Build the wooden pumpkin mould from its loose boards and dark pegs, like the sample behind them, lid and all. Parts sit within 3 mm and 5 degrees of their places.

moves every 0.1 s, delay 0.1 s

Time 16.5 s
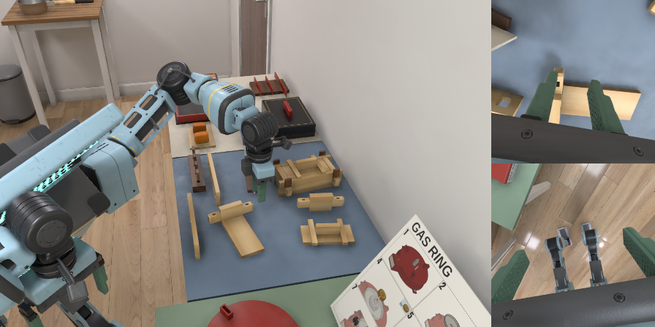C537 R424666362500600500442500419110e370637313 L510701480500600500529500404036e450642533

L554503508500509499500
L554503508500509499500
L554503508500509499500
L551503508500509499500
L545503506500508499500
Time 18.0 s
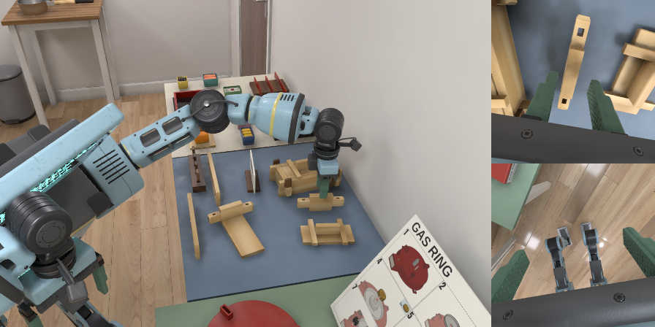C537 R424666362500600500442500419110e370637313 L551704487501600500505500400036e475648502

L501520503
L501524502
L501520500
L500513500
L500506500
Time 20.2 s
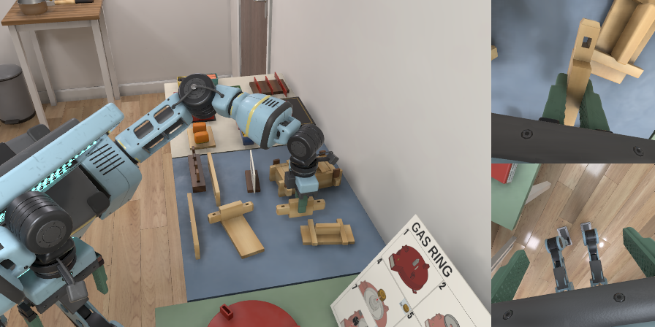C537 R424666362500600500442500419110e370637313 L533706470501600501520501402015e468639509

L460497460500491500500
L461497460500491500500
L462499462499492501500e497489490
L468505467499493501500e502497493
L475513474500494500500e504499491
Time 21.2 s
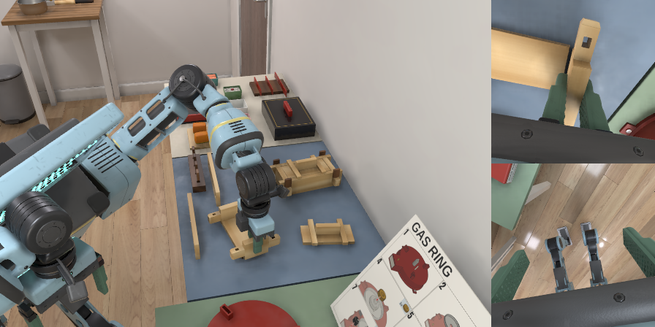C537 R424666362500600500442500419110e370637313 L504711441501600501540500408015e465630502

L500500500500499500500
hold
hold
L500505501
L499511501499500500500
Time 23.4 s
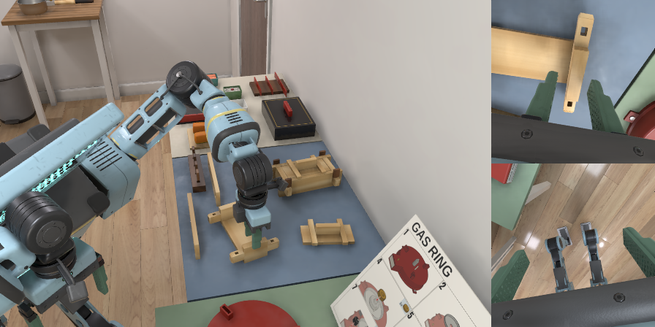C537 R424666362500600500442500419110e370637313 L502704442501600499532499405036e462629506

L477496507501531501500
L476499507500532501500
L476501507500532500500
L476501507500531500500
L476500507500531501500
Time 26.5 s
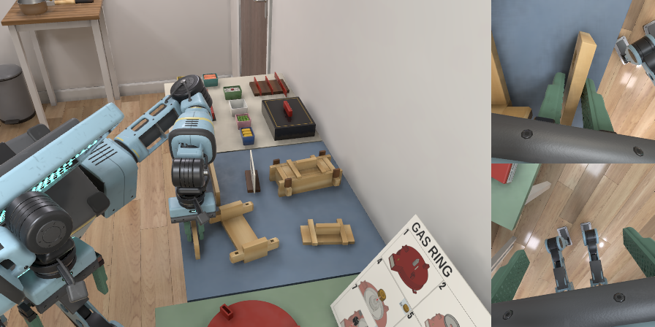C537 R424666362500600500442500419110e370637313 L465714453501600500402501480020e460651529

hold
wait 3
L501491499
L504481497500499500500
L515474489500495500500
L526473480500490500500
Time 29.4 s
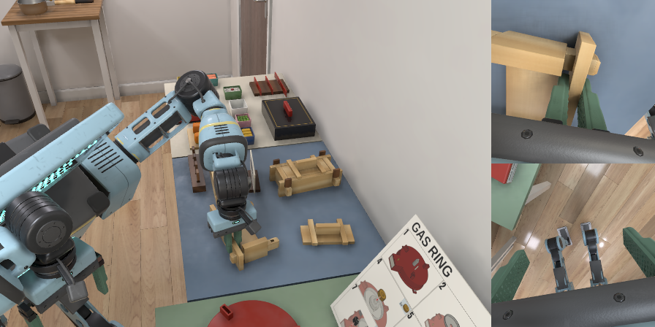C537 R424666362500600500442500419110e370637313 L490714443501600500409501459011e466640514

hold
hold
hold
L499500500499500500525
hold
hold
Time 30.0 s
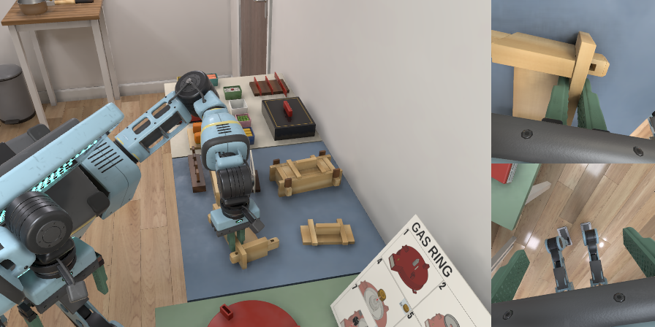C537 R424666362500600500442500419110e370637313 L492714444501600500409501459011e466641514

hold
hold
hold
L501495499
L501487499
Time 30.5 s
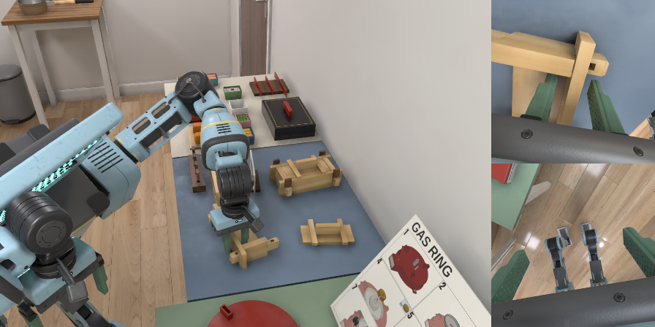C537 R424666362500600500442500419110e370637313 L492714444501600499409501459036e466641515

L499477503
L497467509501501500500
L494469521501502500500
L490483537500504500500
L487497547500505501500
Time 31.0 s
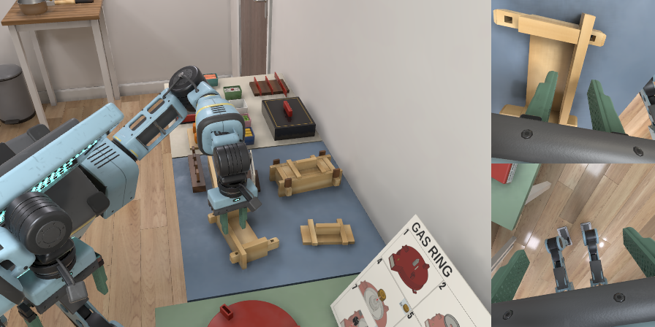C537 R424666362500600500442500419110e370637313 L490700451502600500408501461036e461640520

L487502548500506501500e488561543
L489503540501505500500
L493503523501503500500
L497501511501502500500
L498501506
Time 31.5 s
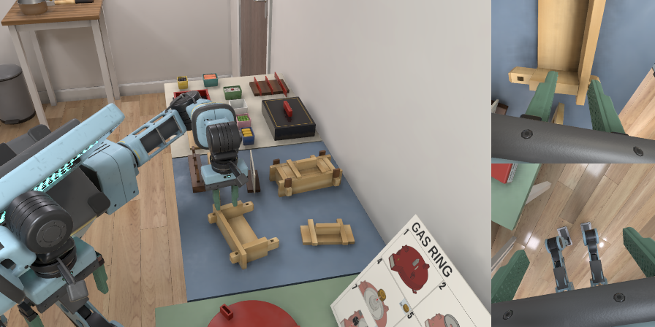C537 R424666362500600500442500419110e370637313 L485701469501600499405500468036e456667538

L498501506
L499501506501501500500
L499500505
L498500505
L498500506
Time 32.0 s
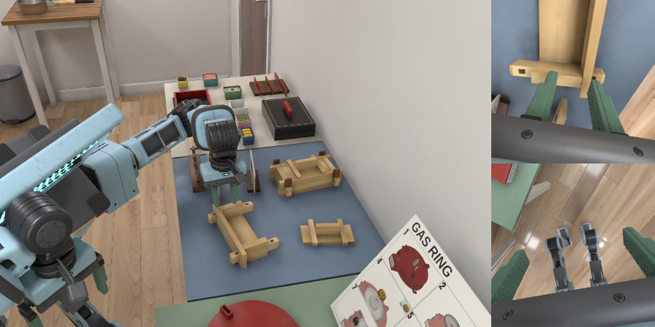C537 R424666362500600500442500419110e370637313 L484701473501600500405501469036e457674539

L499501506500501500500
Re500500500 L499501504e498507502
L498501504500501500500e497502504
Re500498501 L498501505e495501504
L499500506500501500500e496502504
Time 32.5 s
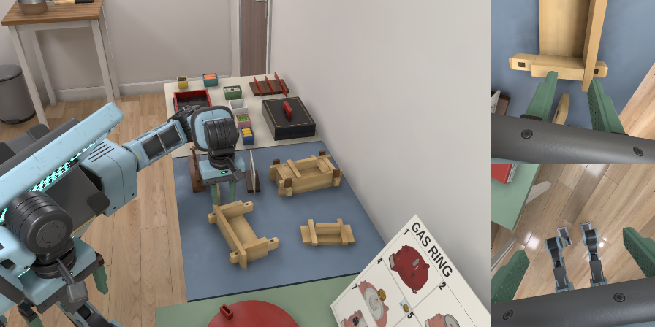C537 R424666362500600500442500419110e370636313 L483702476501600500404501470036e456680540

Re500499501 L498500505e495502504
L498500505500501500500e496501504
Re500500501 L498502505e495501504
L499500506500501500500e496501504
Re500501500 L497501510e491502506
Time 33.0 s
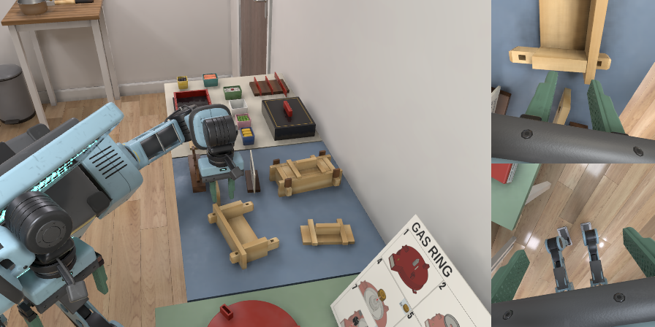C537 R424666362500600500442500419110e370636313 L483702479501600500404501472036e454681542

L496500514499502500500e486502510
Re502503499 L495501518e483502511
L495501519500502500500e483502512
Re500502500 L495502518501503500500e483502510
L495501521500503500500e479502512
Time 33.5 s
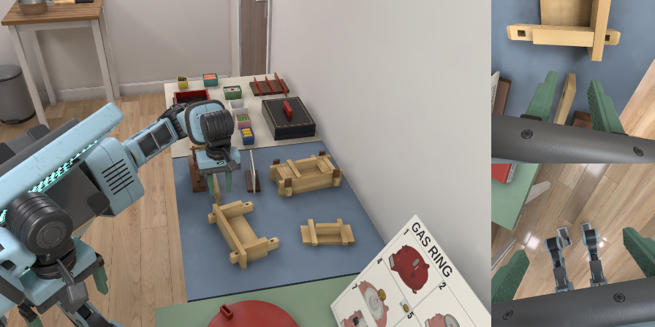C537 R424666362500600500442500419110e371637313 L480702488501600500403501475036e446682547

Re499499500 L491502531500503500500e469502515
L491502534500504500500e465501515
L493502526500503500500e474502510
L496501515500502500500e485501505
hold
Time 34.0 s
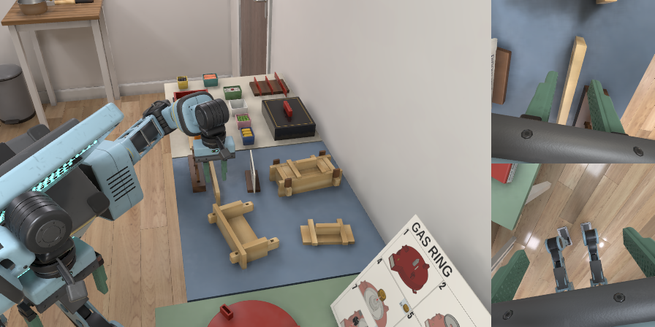C537 R424666362500600500442500419110e370636313 L476703502501600500402501480036e432683554

hold
L500500500
hold
L500502500
L500508501e493495502
L499515502500499500500e487492504
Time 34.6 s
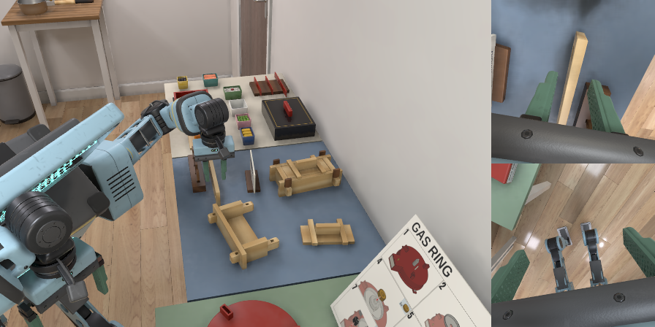C537 R424666362500600500442500419110e370636313 L476704503501600500402501481036e430683554

L499520502
L499521502500499500500
L499517502
L500510501
L500504500
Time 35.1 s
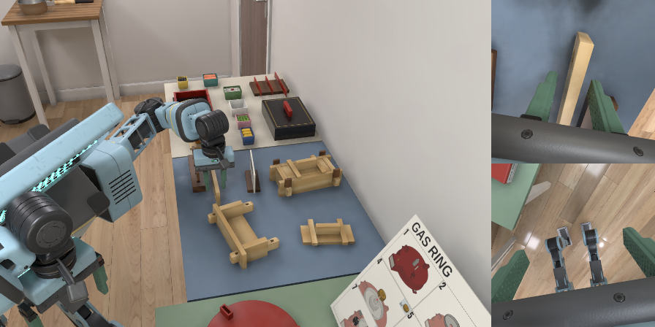C537 R424666362500600500442500419110e370636313 L476714505501600500402501480036e424682556

hold
hold
L500500500500500500464
hold
hold
hold
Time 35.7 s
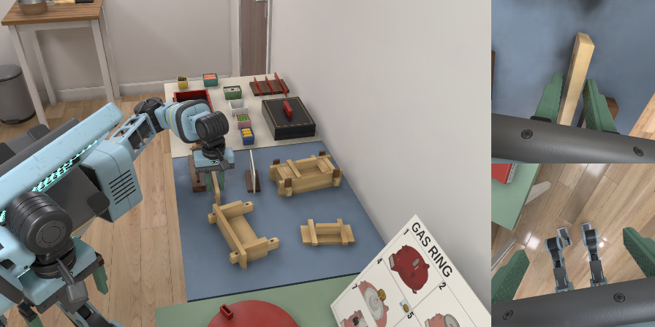C537 R424666362500600500442500419110e370636313 L476714505501600500402501480018e424682556

hold
hold
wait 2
R500499500e503504499 L500499501
R499494501e509508498 L500494501e503504499
R499487501e512507499 L500486500500500499500e506504499
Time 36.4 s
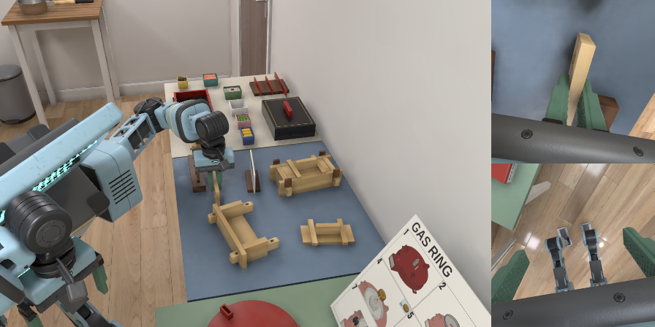C537 R424666362500600500442500419110e371637313 L475714505501600500402501480011e423682556

R499480501e512502501 L500480500e508500498
R500475500e511497504 L500475500e510496497
R500477500e506491504 L500476500e509493497
R500481500e501486503 L500480500e506491498
R500483500e498483502 L500483500e504488499
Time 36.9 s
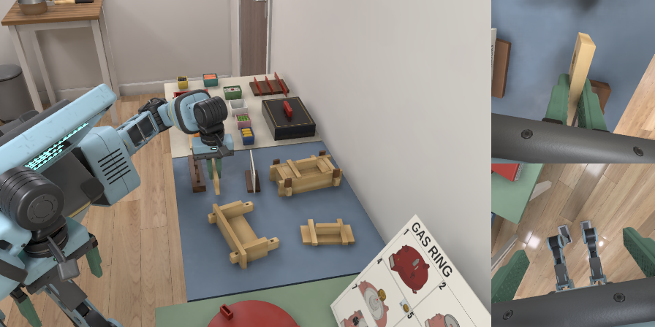C537 R423654362500600500442500419110e376636314 L476702505501600500402501480011e427682555

R500482500e498482502 L500482500e503486499
R500480500e498480503 L500480500e502482500
R500480500e497480503 L500480500e501480501
R500484500e498483502 L500483500e501482501
R501483500e498483502 L501482500e501482500
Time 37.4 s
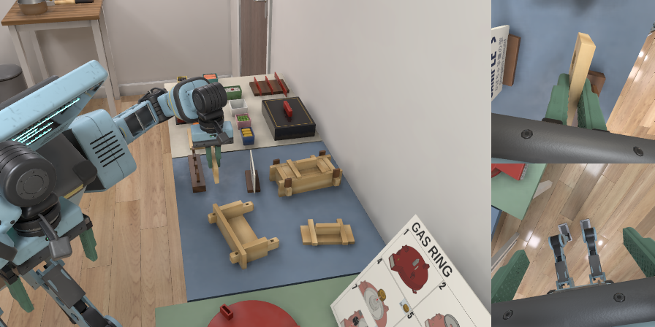C537 R423644362500600500442500419110e375626315 L475692505501600500402501480011e429673555

R501482500e498481502 L501482500e501481500
R501484499e497482501 L500484500e499480501
R500490499e498486499 L499489500501500500500e498482501
R500497499
hold
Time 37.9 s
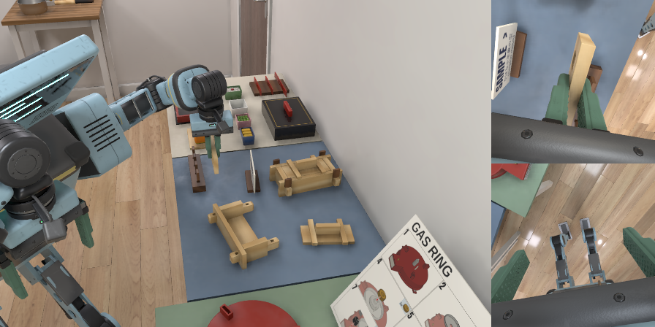C537 R424636362500600500442500419110e374617316 L476684505501600501402501480011e429663555

hold
hold
hold
L506501494500499500500e506493499
L513504486500498501500e512485498
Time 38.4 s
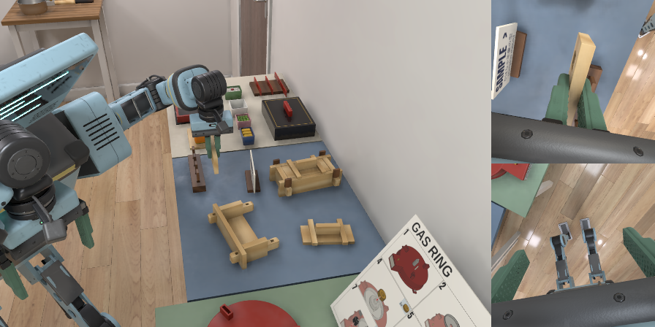C537 R424636362500600500442500419110e374617316 L476684505501600501402501480011e429663555

L521507477500497501500
L528509470500496500500
L532511465500495500500
L534510463499495499500
L535510463500495499500
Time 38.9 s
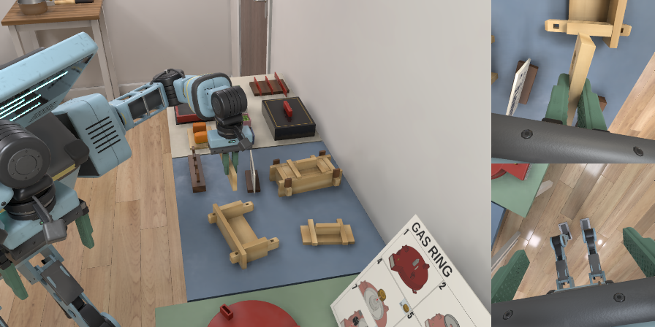C537 R424636362500600500442500419110e374617316 L490689489500600501404500473011e443654549

L535511463500495500500
L535511462499495500500e535487468
L535510462499495499500e532490467
L535511463500494499500e531493464
L534512464500495499500e528493462
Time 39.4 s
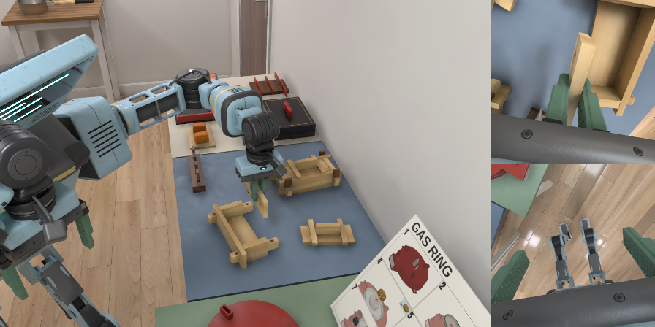C537 R424636362500600500442500419110e374617316 L509695469500600500407500464011e462646532

L527517470500496499500
L520522479500497499500
L511527489
L505528495499499500500
L501524499
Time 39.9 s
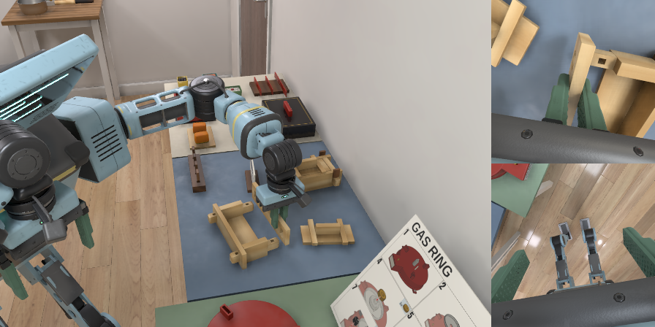C537 R424636362500600500442500419110e374617316 L520707457500600500409501459011e473645517

L500517500
R500500500 L500508500
L500502500
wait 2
L497501500
L493503500
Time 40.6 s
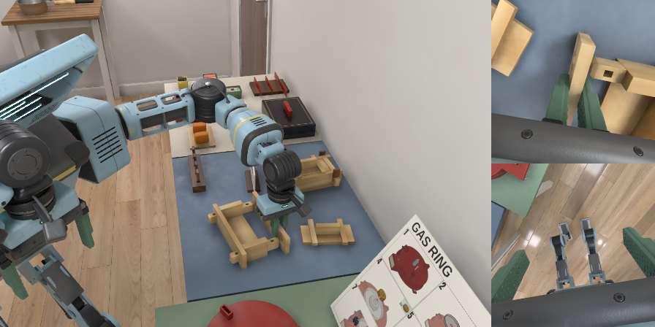C537 R424636362500600500442500419110e374617316 L520713457501600499409500458011e473647516

L492503499
L492501498
L492500497
L491500496
L489500495500499501500
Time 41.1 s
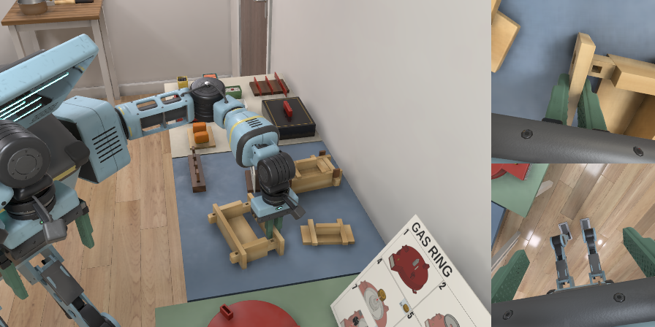C537 R424636362500600500442500419110e374617316 L516714456501600500409500458011e472647518

L488500495
L488500495
L490500496
L494500497
L498500499
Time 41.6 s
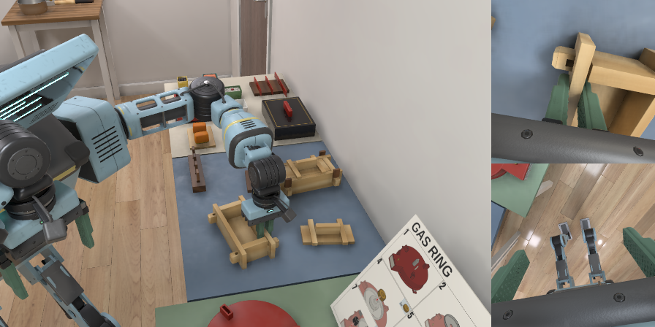C537 R424636362500600500442500419110e374617316 L510714453500600500410500457011e472647518

hold
hold
L500500500501501500519
hold
L500500500500500500500
hold
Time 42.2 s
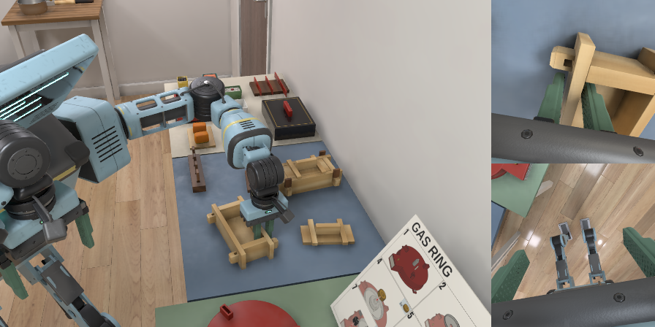C537 R424636362500600500442500419110e374617316 L510714453500600500409500458028e472647518

L500495500
L500487500
L498476503
L495465508500501500500
L488468519500502500496
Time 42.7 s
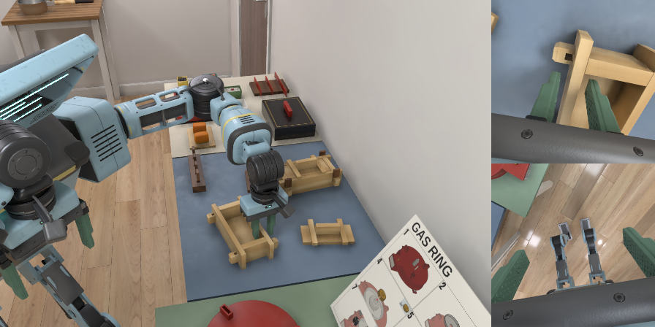C537 R424636362500600500442500419110e374617316 L510709453500600500409500458030e471645519

L479482533500503500500
L473494543500503500500
L471498545500504500500
L471499544500504501500
L471499544501504501500
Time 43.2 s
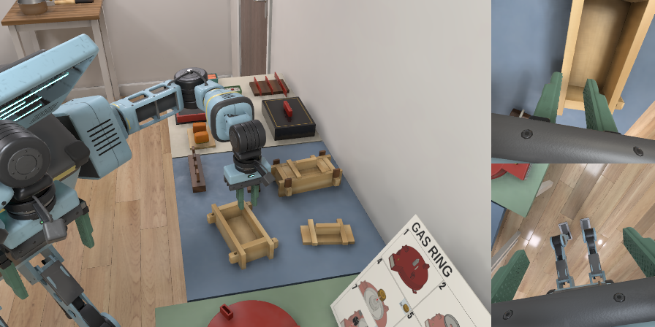C537 R424636362500600500442500419110e374617316 L498699471501600499407501463026e458648537

L472499544501504500500e459519531
L471499544500503500500
L471499545500503500500
L472498544500504500500
L472499544500504501500e449512517
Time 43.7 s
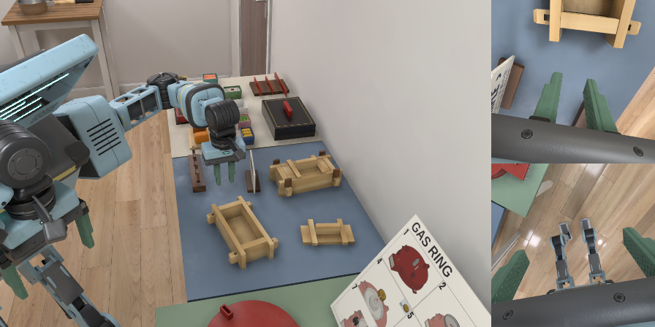C537 R424636362500600500442500419110e374617316 L482699496501600500405501469026e434659554

L472499544500504501500e446505515
L472499544501504500500e444499512
L472499544501504500500e444496508
L473499543500503500500e449500502
L475500540500503500500e455505498
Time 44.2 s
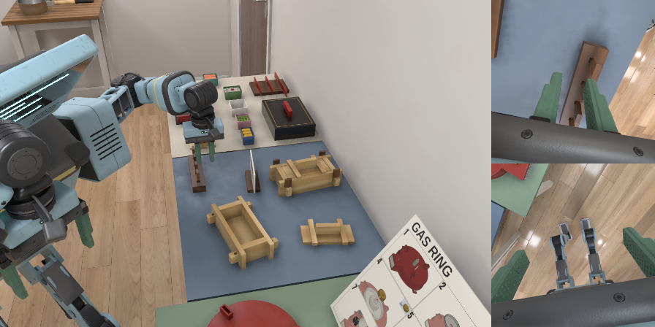C537 R424636362500600500442500419110e374617316 L466698520501600500403501476026e404662561

L482503530
L490509516500501500500
L496509507500501500500
L499504502
L500501500
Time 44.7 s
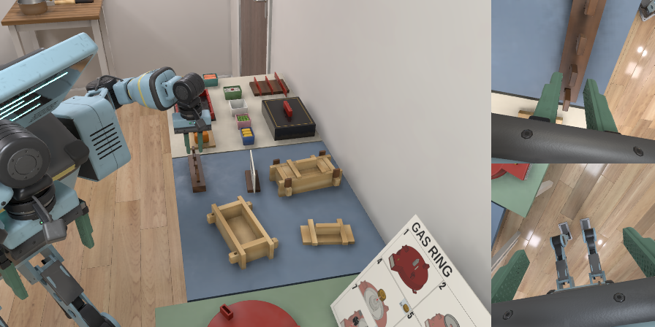C537 R424636362500600500442500419110e374617316 L458700534501600500402501480026e388665560

hold
hold
L500506500
L499513501
L499514501
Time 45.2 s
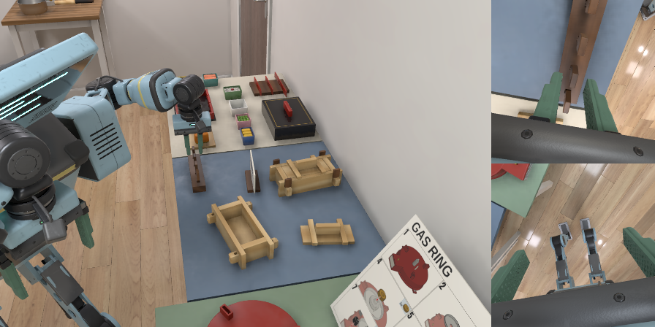C537 R424636362500600500442500419110e374617316 L458702534500600500402500480026e388665560

L499511501
L499506500
L500502500
hold
L500500500500500500474
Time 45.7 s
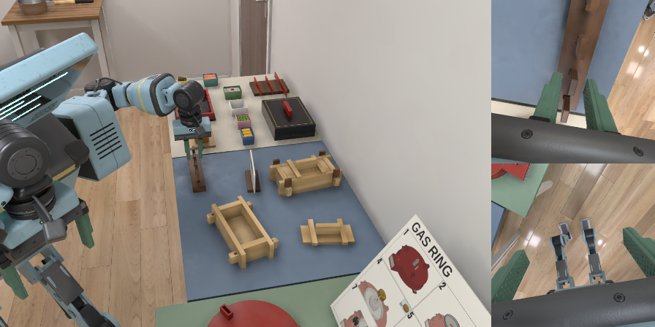C537 R424636362500600500442500419110e374617316 L457706534501600500402501480026e386666559

L500500500
hold
hold
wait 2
L500491500
L501480500
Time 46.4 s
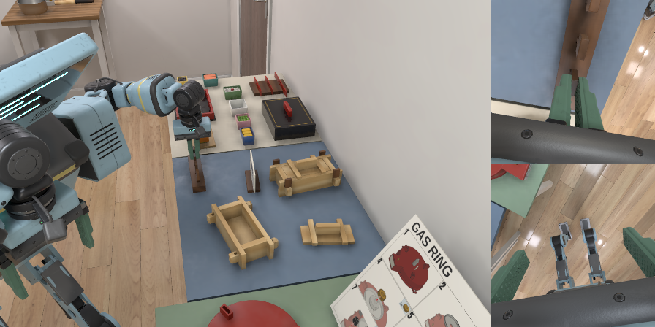C537 R424636362500600500442500419110e374617316 L457706534501600500402501480007e386666559

L502467497e513488503
Re500502500 L505459492500499501500e517474506
Re500501500 L513461480500498501500e530472506
L521469468500498500500e544481503
L527485460500497500500
